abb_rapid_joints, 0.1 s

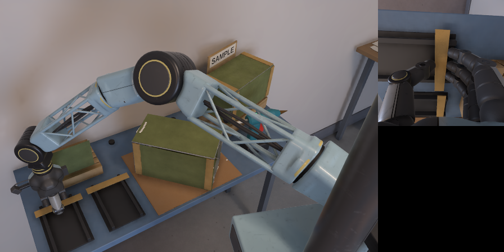R joints -43 72 29 65 -37 51 57, 520 710 28, 1 0 -100, 94 35 1, 22, tips 0 -24 176, 30 21 178, 0 22 178, -30 21 178. Torso joints 571. Base. Camera -243 426 986, 74 -16 -65, -19 -98 3
MoveAbsJ [-42.6,71.8,28.7,65.3,-36.6,51.0,56.6], vmax, fine, tool0;
g_MoveTo 22.4;
Set_thumb [0.0,-24.1,175.9];
Set_index [30.3,21.4,178.2];
Set_middle [0.0,21.6,178.1];
Set_ring [-30.3,21.4,178.3];
Set_torso [571.3];
Set_base [0.0,0.0,0.0];

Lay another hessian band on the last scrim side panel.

MoveAbsJ [-42.5,71.6,28.8,65.3,-36.5,51.2,56.6], vmax, fine, tool0;
g_MoveTo 7.4;
Set_thumb [0.0,-16.8,173.2];
Set_index [30.3,16.4,177.2];
Set_middle [0.0,18.3,177.3];
Set_ring [-30.3,17.1,177.5];
Set_base [-0.1,0.0,0.0];
